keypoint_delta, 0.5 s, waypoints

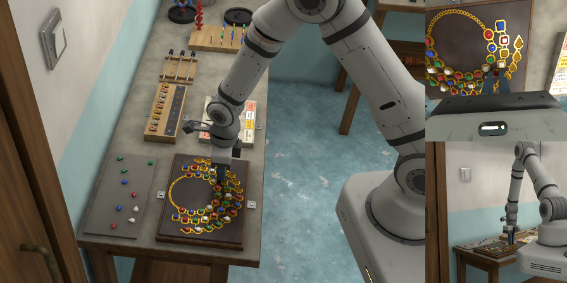R 54 955 846, 0 100 0, 11 0 99, 11. Base. Camera 995, 2 70 71, 100 -3 0

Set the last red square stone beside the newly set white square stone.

R500497500501500511499500489 B500500500
